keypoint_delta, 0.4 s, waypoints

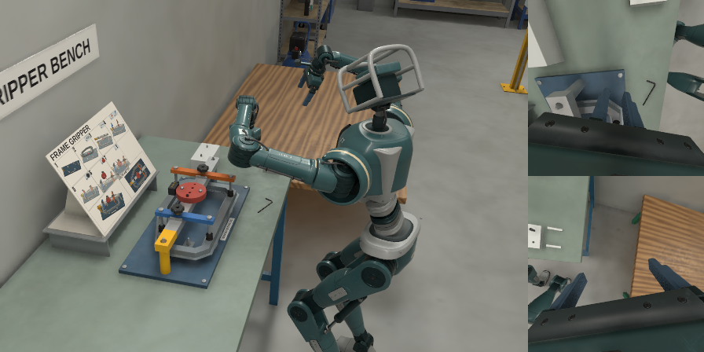R 207 831 2083, -32 92 24, -14 -30 94, 110. L -30 934 1698, -1 100 -1, 87 0 -50, 22. Base. Camera 1086, 2 51 86, 100 -5 0

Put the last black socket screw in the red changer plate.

R500500500 L559538595505501518494500483 B500500500
